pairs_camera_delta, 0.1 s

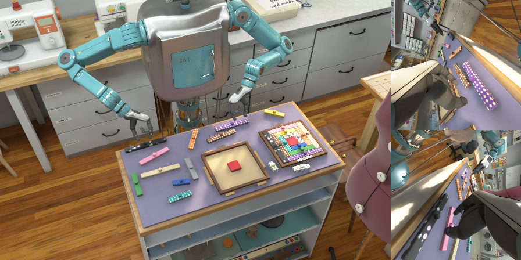R -222 30 1680, 14 94 32, 97 -20 15, 23, tips 15 21 125, 15 73 126, 6 44 74. L 199 -64 1750, 21 90 39, 90 -33 28, 23, tips 15 -21 125, 15 -73 125, 6 -44 75. Base. Camera 1293, -3 -70 -71

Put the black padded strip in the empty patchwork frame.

R: position x=-2 y=-1 z=+15 rotation rx=-3.6 ry=-2.9 rz=-4.0 grip=+1 thumb thumb_x=+0 thumb_y=+0 thumb_z=+0 index index_x=+0 index_y=+0 index_z=+0 middle middle_x=+0 middle_y=+0 middle_z=+0 | L: position x=-20 y=-2 z=+5 rotation rx=-4.5 ry=+6.6 rz=+4.3 grip=+1 thumb thumb_x=+0 thumb_y=+0 thumb_z=+0 index index_x=+0 index_y=+0 index_z=+0 middle middle_x=+0 middle_y=+0 middle_z=+0 | base forward=+0 left=+0 turn_left=+0.0
